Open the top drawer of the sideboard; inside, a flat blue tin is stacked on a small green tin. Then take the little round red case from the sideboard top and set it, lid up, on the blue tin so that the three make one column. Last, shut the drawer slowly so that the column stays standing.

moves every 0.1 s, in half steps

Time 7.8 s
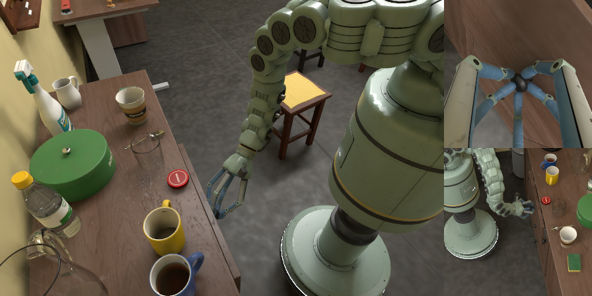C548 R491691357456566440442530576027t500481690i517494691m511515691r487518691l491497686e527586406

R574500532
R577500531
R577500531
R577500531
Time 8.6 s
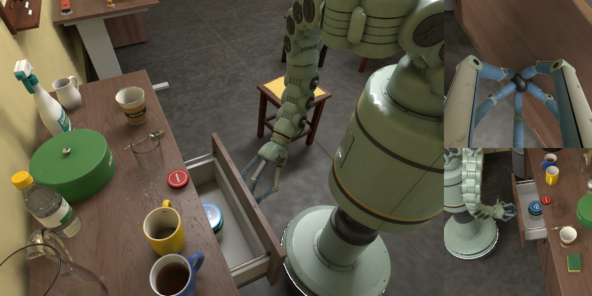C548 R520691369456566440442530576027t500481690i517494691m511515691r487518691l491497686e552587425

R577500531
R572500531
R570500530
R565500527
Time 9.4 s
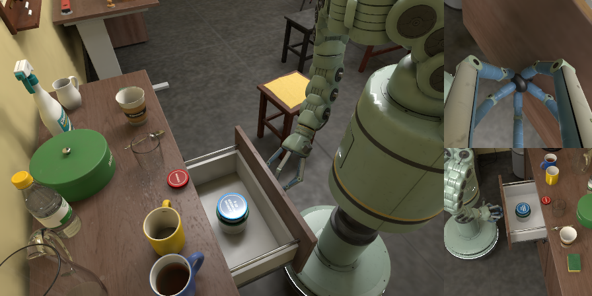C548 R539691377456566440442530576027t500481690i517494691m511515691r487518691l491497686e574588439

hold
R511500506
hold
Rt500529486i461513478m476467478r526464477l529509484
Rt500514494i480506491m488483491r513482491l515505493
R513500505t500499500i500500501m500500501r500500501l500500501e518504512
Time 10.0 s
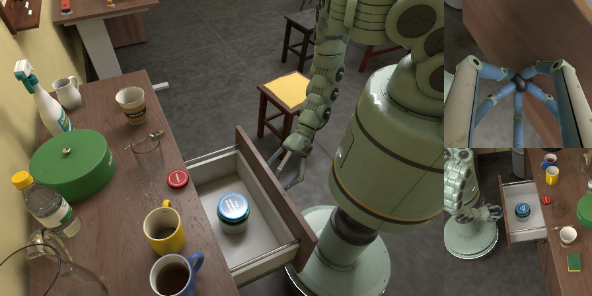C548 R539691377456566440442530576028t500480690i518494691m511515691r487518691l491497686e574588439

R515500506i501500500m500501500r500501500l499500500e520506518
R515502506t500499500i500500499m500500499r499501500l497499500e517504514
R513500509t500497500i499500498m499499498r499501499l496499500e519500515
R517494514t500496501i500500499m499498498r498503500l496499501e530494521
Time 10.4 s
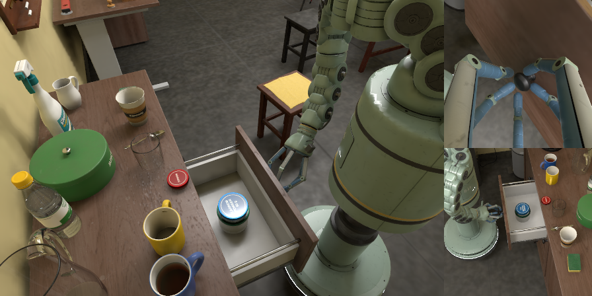C548 R541691377455566440442530576037t500478690i523493692m516522693r486520691l489497686e577589442

R522476521499496497500t500490501i507498499m502503497r495507500l486496503e535478535
R525456525498490492500t500485501i515495500m508511498r492510500l479493504
R520432525500484491500t500483500i517494500m511515500r491513500l477492503
R510410515507482492500m507510501r494508500l484495502
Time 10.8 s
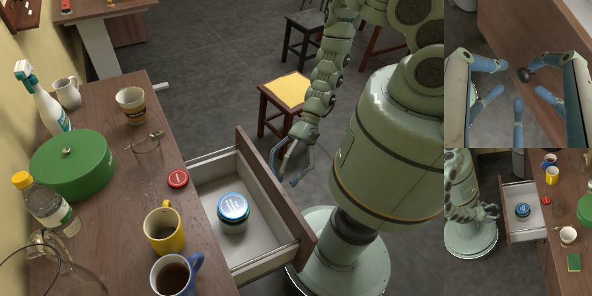C548 R546682382462568437439533572064t500461691i536488691m523531691r477531691l468490690e584580451

R498398504513480493500r497504500
R489394496516478495500l496499500
R471396491518478496500l498499500
R457402488520480497500
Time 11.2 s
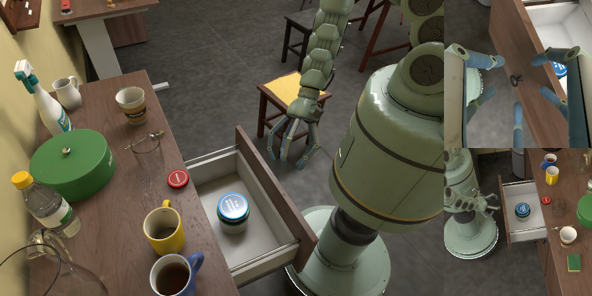C548 R544660382474577442430526566074t500457691i541487691m525535691r475535691l459487691e575552449

R437414481522480498500
R422426475522480501500
R409440470523482504500
R403454469523484504500
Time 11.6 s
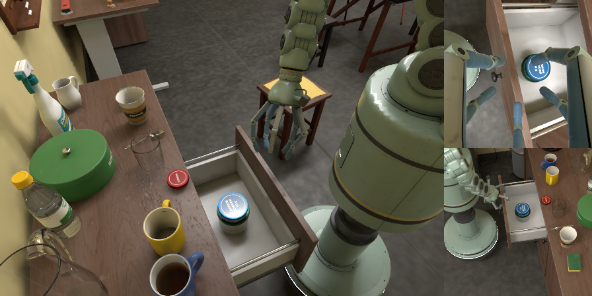C548 R529645379482587454421515560074t500457691i541487691m525535691r475535691l459487691e554526428

R397466466522486505500
R396476465522488505500
R394478469523490508500
R393480466523490508500
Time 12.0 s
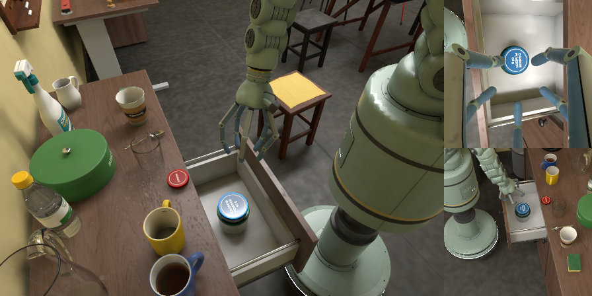C548 R508639373484594468415503553074t500457691i541487691m525535691r475535691l459487691e535515401

R393480466525490509500e443480359
R394478464525490509500
R393478466523492508500
R396482465521490507500
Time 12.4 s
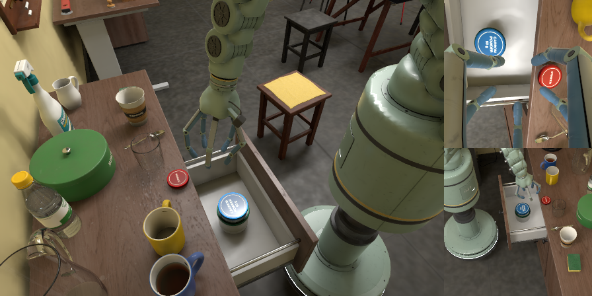C548 R486635368482597485412491546074t500457691i541487691m525535691r475535691l459487691e525513370

R405498469518490508500
R422518471513492505500
R447526480507494504500
R471526486
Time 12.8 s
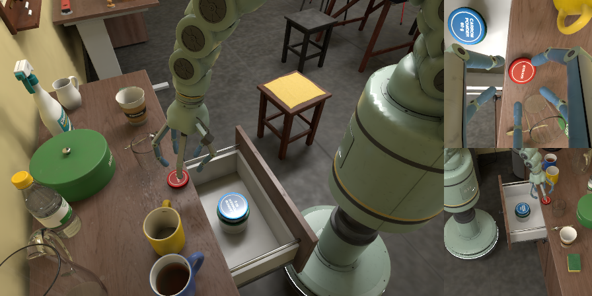C548 R470637363480598496410483539074t500457691i541487691m525535691r475535691l459487691e520521358

R488518493
R495508497499500502500
hold
hold
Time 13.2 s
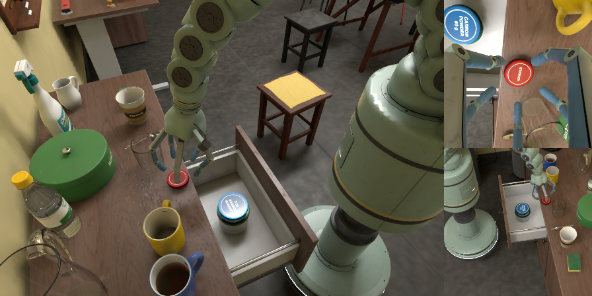C548 R468639362479598496410483539074t500457691i541487691m525535691r475535691l459487691e519523358

R498502499
R496508500
R493516501
R490530501
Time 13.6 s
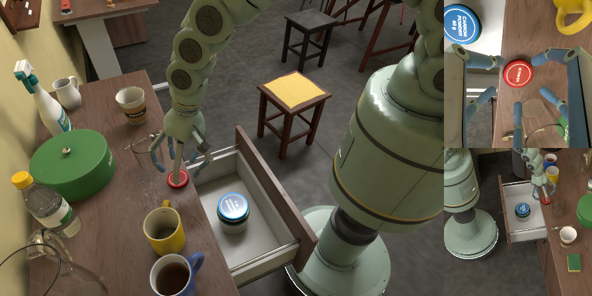C548 R467641362479598495410483539074t500457691i541487691m525535691r475535691l459487691e518525359

R487542502498500499500
R488546500
R489540499
R492526498
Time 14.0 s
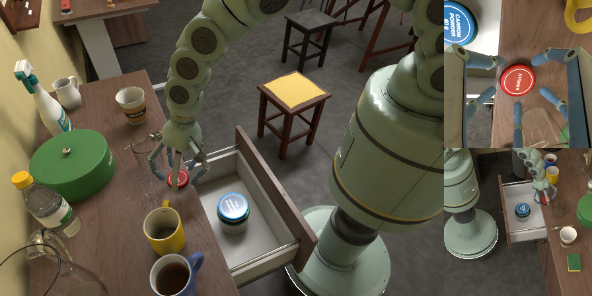C548 R465650362480598495409484539074t500457691i541487691m525535691r475535691l459487691e514533362

R496516500
R500508500
hold
R500500500
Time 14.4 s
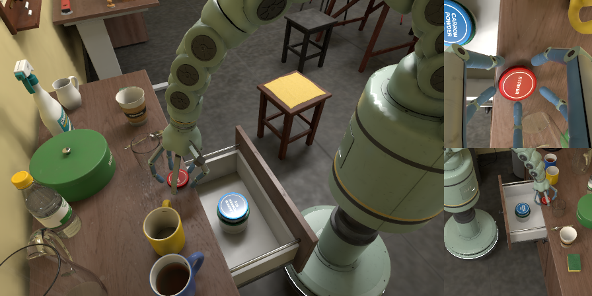C548 R465652362480598495410483539074t500457691i541487691m525535691r475535691l459487691e513534363

hold
Rt500502500i498501500m498498500r502498500l502501500
Rt500504500i496501500m497496500r503496500l504501500
Rt500504500m497496500r503496500l504501500
Rt500504500i496501500m497496500r503496500l504501500
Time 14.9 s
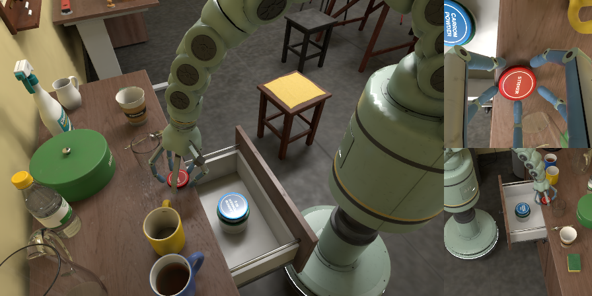C548 R464652362480598495410483539066t500460691i538488691m523532691r477531691l462488691e513534363

Rt500504500i496501500m497496500r503496500l504501500
Rt500504500i496501500l504501500
Rt500506499i492503498m495493498r506492498l509503498
Rt500518495i476508493m485479492r516478492l525508493
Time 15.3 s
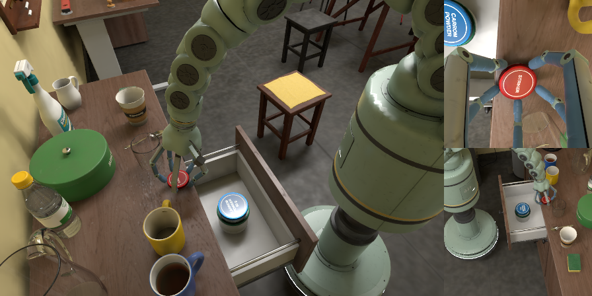C548 R464652362480598495410483539060t500463691i535489691m521528691r479529692l465489691e513534363

Rt500528491i463512486m477469486r524467485l537512486
R502498501t500523493i467511489m483476490r521471487l531510489
R502496501t500516495i474508492m487482493r517477491l521507493
R502490501t500513497i478507494m489485495r514481493l516505496
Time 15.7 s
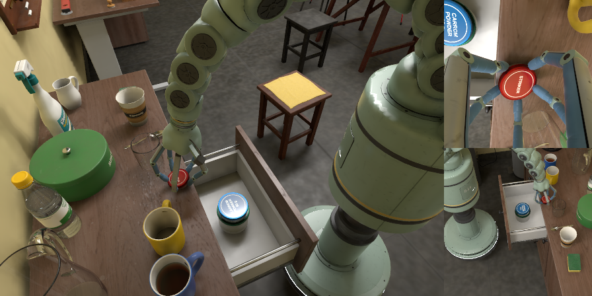C548 R465652362480598495410483539053t500467690i534489691m518525690r480528691l470490690e513534363

R504480500t500510497i481506495m491488496r512484494l513504496
R509458500t500509498i483506496m493490497r511485495l511504497
R517438502t500508498i485505496m494492497r510487495l510503497
R536432501i486505497m495492498r510488496l509503498
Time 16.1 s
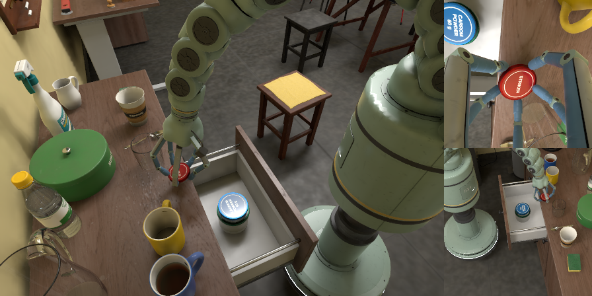C548 R466643362479598494410483539054t500466690i534489691m518525690r480528691l469490690e517526360

R559444501501502498500t500507499i486505497m495493498r509488496
R578472495i486505496m496493498l509503498
R592504494t500507498r509489496l508503498
R591528493t500506498i488504497m497494498r509489497
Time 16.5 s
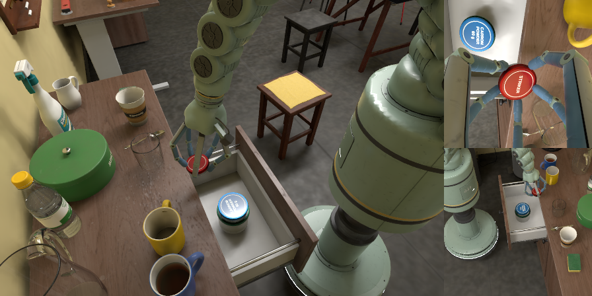C548 R482637362479598494410482540054t500466691i534489691m518525690r479528691l469490690e525515357

R579542493i489504497m497495498r508490497l507502498e510506515
R565550495i487505496r509489496
R554554498t500507498i485505496m496493498r510487495l509503498
R545560497t500509498i482506496m495491498r512485495l511503498
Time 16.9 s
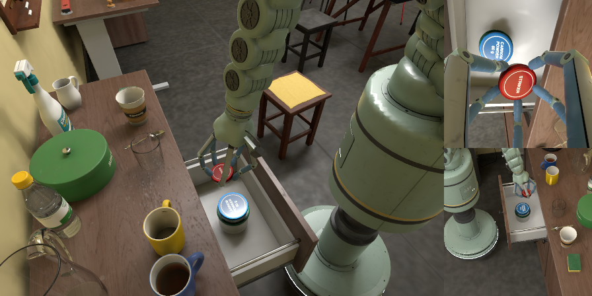C548 R496647361479598495410483540054t500466690i534489691m518525690r480528691l469490690e525519367

R537570495t500510498i482506495m494491497r512484495l512504497
R525580496m494490497
R514582499t500509498i484505496m495491497r511486495l511503497e486588538
R504576500t500508498i485505496m496492498r510488496l510503498
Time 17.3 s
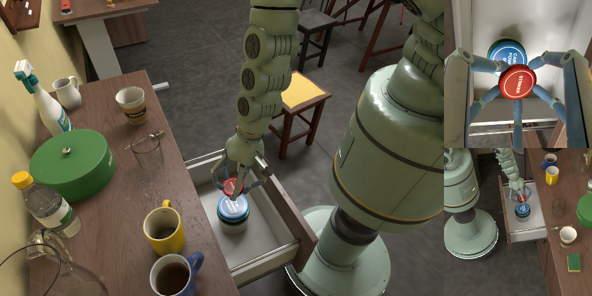C548 R502663361480598495410484540054t500466691i534489691m518525690r480528691l469490690e522536379

R501556498t500507498i486505496m496493498r510488496l509502498
R500534500i487505496m497493498r509489496l508502498
R502516501m497494498r509489496l508502498
Ri485505496m497493498r511487496l509502498
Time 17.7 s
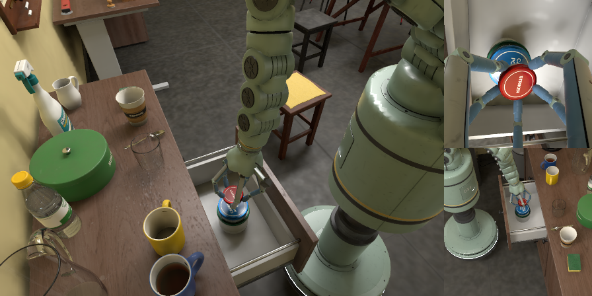C548 R502672361480598495410483540054t500466690i535489691m518525690r479528691l469490690e521545381

Ri483506496m496492498r511486496l510503498
R501500498t500508498m496492497r512486495
R500502500m496492498r511486495
R500510500i485505496m496492498r511487496l510502498
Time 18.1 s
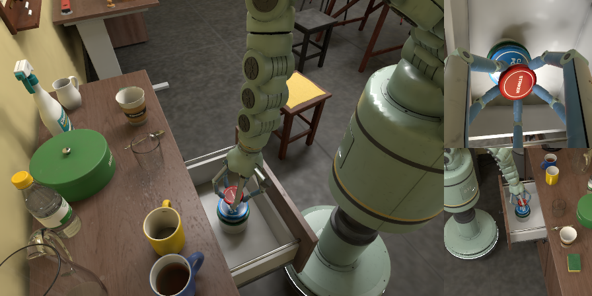C548 R502672361480598495410483540054t500466690i534489691m518525690r480528691l469490690e521545381

R499520502m497493498r511488496l510502498
R499536502m497493498r510488496l510502498
R496546503t500507498m497493498r511487496l509502498
R496542503m497493498r511487495
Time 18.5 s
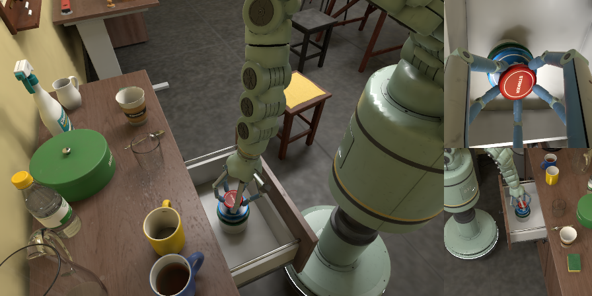C548 R502680361480598495410484540054t500466690i534489691m518525690r479528691l469490690e520553381

R498528504m497493498r511487495l509502498
R499512502t500508498i484506495m497492498r511486495l510502497
Ri483506495m496492498r512486495l511502497
Rt500509498i482506495m496491498r512485495l512503497
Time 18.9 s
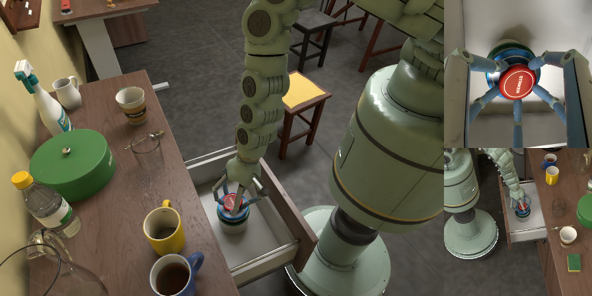C548 R502683361480598495410483540054t500466690i534489691m518525690r480528691l469490690e520556382

Rm496491498r513485495l512503497
Rt500508498i484505496m496492498r511487496l510502498
Rt500503499i493502498m498497499r505495498l504501499
Rt500499500i501500500m500501500r500501500l499500500
Rt500499500m501501500
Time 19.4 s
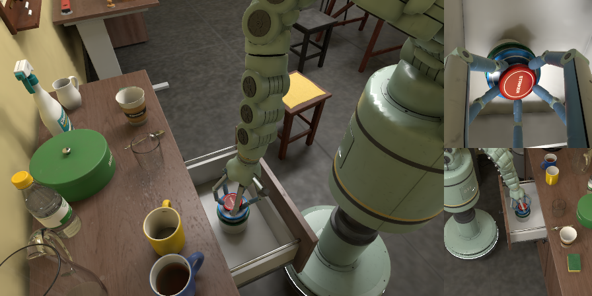C548 R502683361479598495410483540055t500465690i535489691m518525690r479529691l468490690e520556382

Rt500498500i501500500m501502500r499501500l499500500
Rt500498500i502499500m502503500r499502500l498499500
Rt500496500i504499500m504505500r497504500l495498500
Rt500495500i505498500m507509501r497504500l493498500
Rt500496501i503499501l495498501
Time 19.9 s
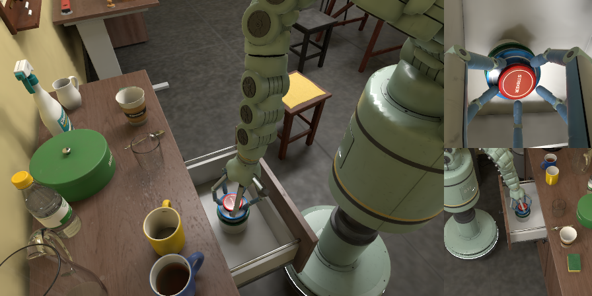C548 R502683361480598495410483540067t500460690i540487691m523531690r476533691l462488691e520556382

Rm503504501r499502500l497499501
Rt500499501
hold
R500496500
R500488500
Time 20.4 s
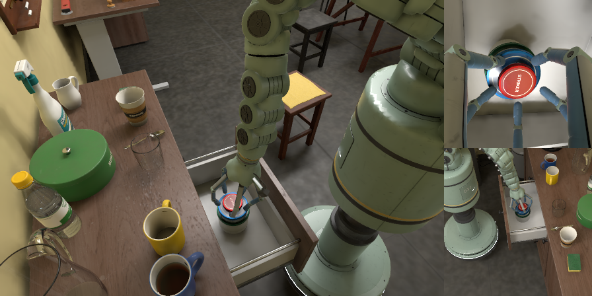C548 R502683361480598495410483540074t500457692i541487692m526535691r475535691l459487691e520556382

R500478500
R500456500498500499500
R500434500
R501428503497502496500
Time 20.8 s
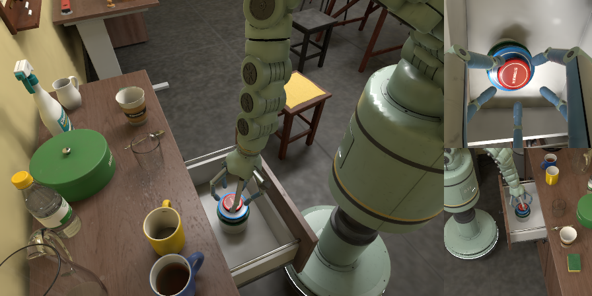C548 R502674361480598494410484540074t500457692i541487692m526535691r475535691l459487691e520547382

R499432502497502494500
R499438502496500491500e500426475
R504430505491500491500
R519418511484504491500
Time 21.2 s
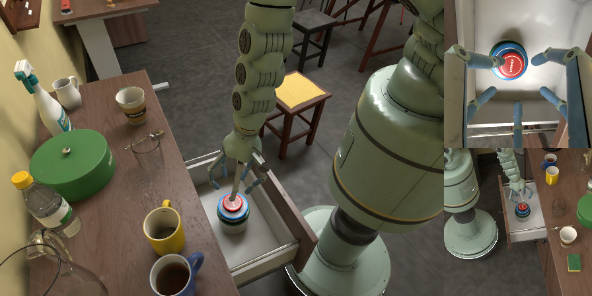C548 R503659361484598491409489541074t500457692i541487692m526535691r475535691l459487691e522530377

R540424527478512490500
R559450537472516489500
R570474543467518489500
R577492542466520491500
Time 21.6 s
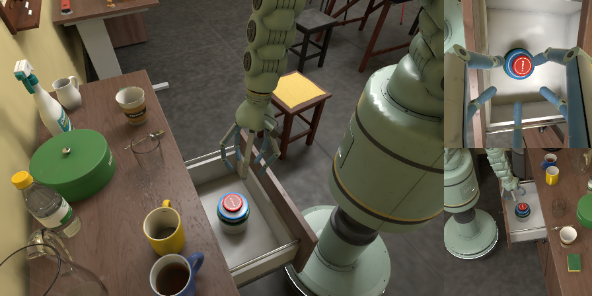C548 R514646368488596474414503551074t500457692i541487692m526535691r475535691l459487691e531519393

R578500541465522492500
R579504543467522493500
R582508543469522494500
R580512537470522497500
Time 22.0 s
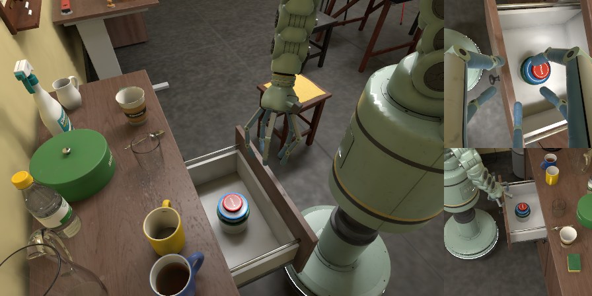C548 R530646375485588454424520562074t500457692i541487692m526535691r475535691l459487691e548526423

R576524537470524500500
R570544534472526501500
R555564528476524503500
R534584517481520506500
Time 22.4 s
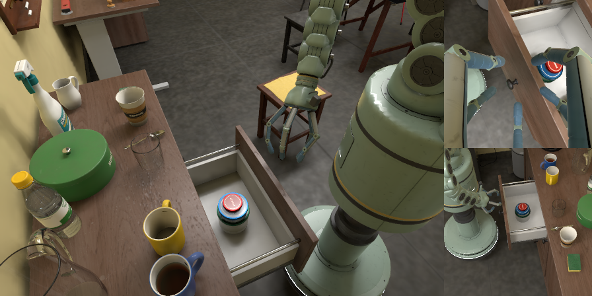C548 R544654382474576441436532570074t500457692i541487692m526535691r475535691l459487691e572545447

R517596507487516507500
R504600502493512508500
R495596497498510508500
R493588496500510509500
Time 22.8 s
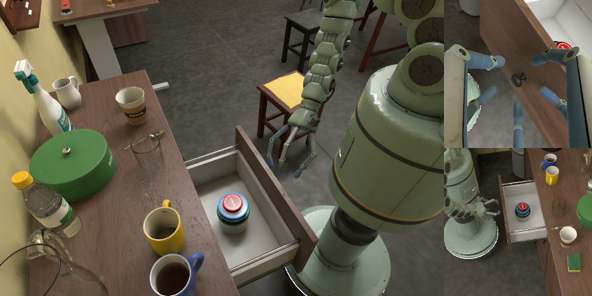C548 R544675382463569437440534573074t500457692i541487692m526535691r475535691l459487691e582573453

R496570495500510509500
R497544496502508508500
R499522502
R499506497503502504500
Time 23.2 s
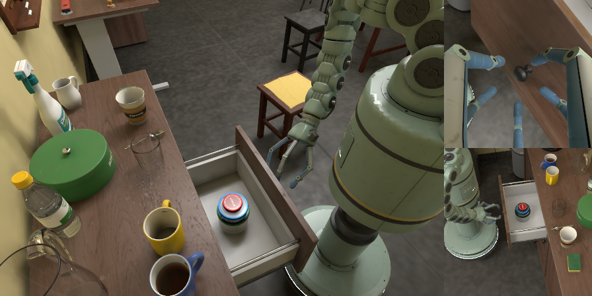C548 R544685382457567439442531575074t500457692i541487692m526535691r475535691l459487691e584585449

hold
R498500499
hold
hold
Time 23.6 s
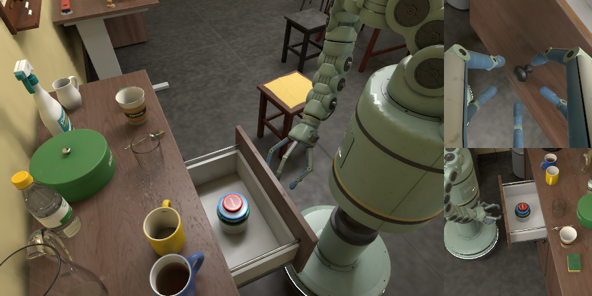C548 R543686382456566440442530576074t500457692i541487692m526535691r475535691l459487691e585585449

R494504494t500505500i495502500m497496500r503496500l505502500
R482516483500502500500t500511500i490503500m494492500r506492500l510503500
R477524476t500513500i488504500m493490500r507491500l511504500
R482522479t500513500i488504500m493490500r507491500l512504500
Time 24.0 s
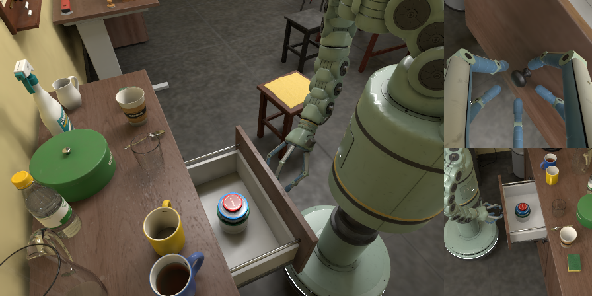C548 R540688379455566440443531576054t500468692i532490692m520528691r480527691l468490691e579588445

R491516488t500513500i488504500m493491500r507491500l511504500
R495510493t500513500i488504500m493491500r507491500l512504500
R497506496t500506500i490503500m493490500r507491500l511503500
R498502499t500500499i499500500m497496500r500501500l505502500
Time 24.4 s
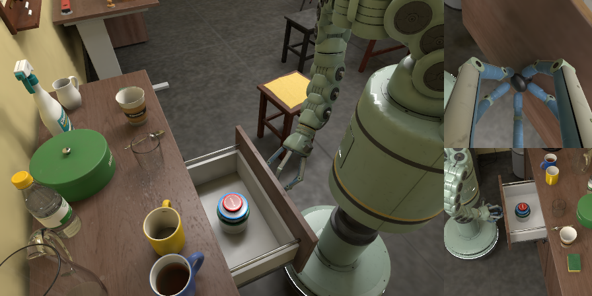C548 R539691377455566440443530576031t500479693i519494692m512517692r486519692l483495692e576589442

R496500498t500508497i492502497m496495498r505494497l505502498
R495500497t500521492i476508489m487482490r515479490l520506490
R489500496t500532486i462512480m478470481r524467481l534511481
R481500494t500537482i457514475m474465476r529461475l541513476
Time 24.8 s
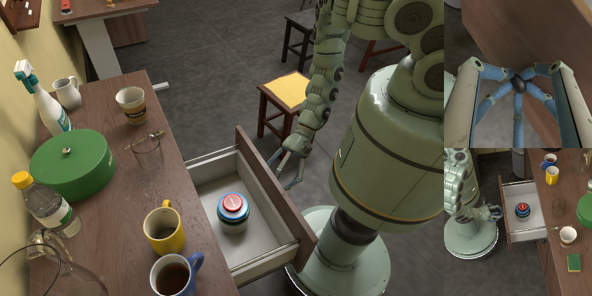C548 R538691376456567440443530576025t500481692i514496690m509512690r487518691l485495690e574589442

R472498489
R459498484
R452498483
R452500483498502504500
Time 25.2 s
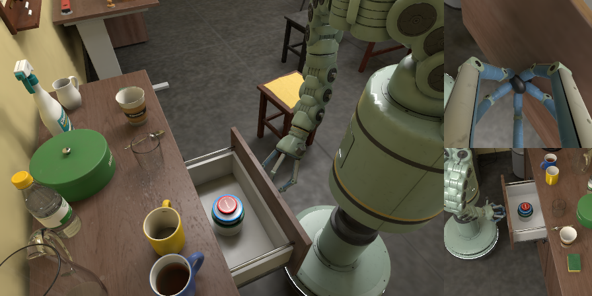C548 R533691374457568440443531576024t500481692i512496690m508512690r487518691l485495689e567588439

R452500483
R452498483
R452500483498502504500
R452500483
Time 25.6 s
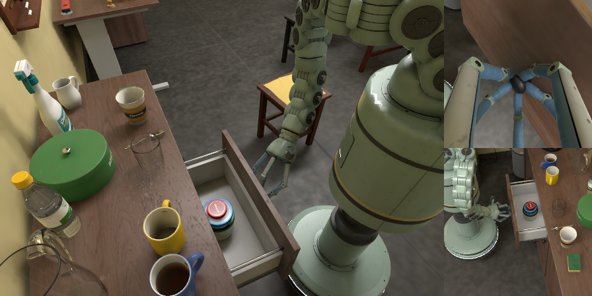C548 R525691371457568440443531576024t500481692i512496690m508511689r487518691l485495689e558588434

R452500483498502504500
R451500482
R451500482
R451500482
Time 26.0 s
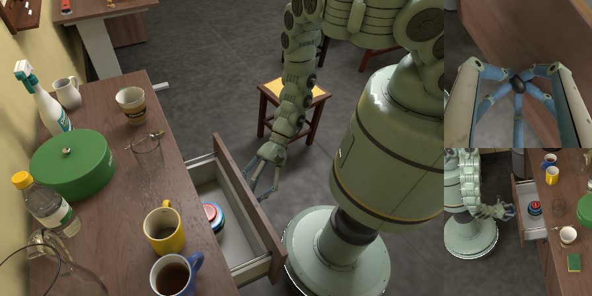C548 R517691368458568440443531576024t500481692i512496690m508511689r487518691l485495689e549587429

R451500482498502504500
R451500482
R451500482
R452500483
